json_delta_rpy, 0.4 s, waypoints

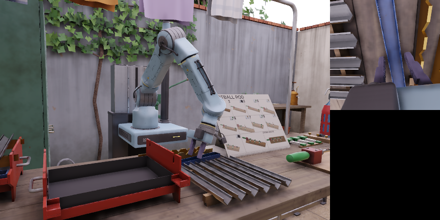R 530 29 36, 6 -37 -93, -99 -15 0, 40. Camera 1198 -473 295, -88 46 -10, 46 89 2

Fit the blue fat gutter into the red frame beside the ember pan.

{"arm": {"position": {"x": -3.2, "y": -7.1, "z": -18.4}, "rotation": {"roll": -0.1, "pitch": 0.5, "yaw": 0.4}}}
